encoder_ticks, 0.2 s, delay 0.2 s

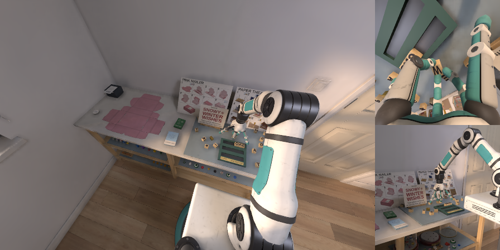R joints -4 43 95 -3 45 19, 613 32 57, -6 -4 -100, 97 -22 -5, 25, tips 0 -19 147, 101 -33 139, 11 16 147, -13 19 147, -99 -32 140. Torso joints 688. Base. Camera 15 210 828, 59 19 -78, 30 -95 0
2000,2541,3128,2014,2565,2264,25,0,-19,147,101,-33,139,11,16,147,-13,19,147,-99,-32,140,688,0,0,2048

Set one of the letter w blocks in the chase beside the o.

2001,2548,3127,2014,2559,2262,10,0,-15,145,105,-34,136,10,15,147,-9,13,144,-100,-33,139,688,0,0,2048
